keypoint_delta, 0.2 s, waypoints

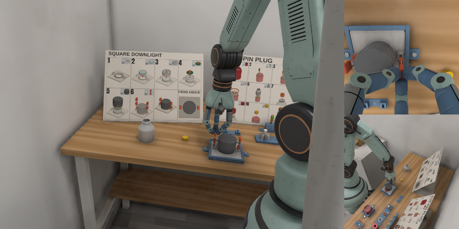R 169 414 755, 0 100 0, -78 0 62, 3, tips 0 -9 146, 9 5 146, -8 4 146. Base. Camera 497, 2 43 90, 100 -5 0

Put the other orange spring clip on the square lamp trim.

R500502499497500503504500497t500511494i485490490m514492490
